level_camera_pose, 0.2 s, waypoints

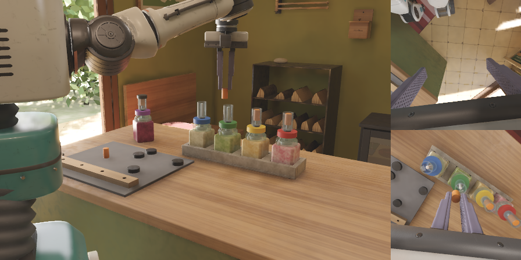R 94 188 1202, -1 100 -1, 99 1 -15, 18. L -668 150 839, 0 100 0, -94 0 -34, 128. Base. Camera 439, 0 27 96, 100 0 0
R523547551499600499599501485018 L333537460500600500406500466128 B500500500

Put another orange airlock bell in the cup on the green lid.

R526547552500600500599500485011
